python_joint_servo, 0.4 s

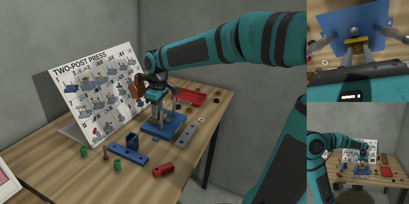R joints 44 -9 123 0 66 -31, 403 -330 45, 0 0 -100, 22 97 0, 33. Camera 245 383 530, 20 -84 -51, -97 -24 1
arm.servo_j([0.767, -0.151, 2.147, -0.001, 1.144, -0.540])
arm.gripper.move(0.033)

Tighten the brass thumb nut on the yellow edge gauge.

arm.servo_j([0.767, -0.151, 2.147, -0.002, 1.145, -0.915])
arm.gripper.move(0.000)
